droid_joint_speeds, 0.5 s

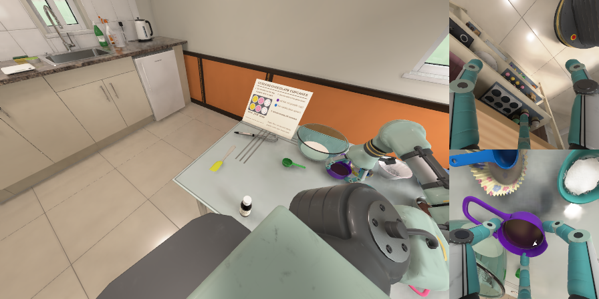R joints 119 140 -98 107 111 -114 -93, 72 -672 46, 22 -10 -97, -11 99 -13, 78, tips 0 -52 146, 36 21 146, -40 25 146. L joints 93 132 -82 114 -131 124 -152, 66 622 141, 0 0 -100, -1 -100 0, 142, tips 0 82 147, 71 -41 147, -71 -41 147. Torso joints 269. Base. Head -40 45. Camera 82 -53 548, 54 -46 -70, -64 -77 0

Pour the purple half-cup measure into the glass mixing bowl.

[-0.34, -0.04, 0.37, 0.06, 0.36, -0.11, 0.14, 0.56, 0.000, 0.000, 0.000, 0.000, 0.000, 0.000, -0.002, -0.002, 0.000, 0.00, 0.00, 0.00, 0.00, 0.00, 0.00, 0.00, 0.00, 0.000, 0.000, 0.000, 0.000, 0.000, 0.000, 0.000, 0.000, 0.000, 0.000, 0.000, 0.000, 0.000, 0.00, 0.00]
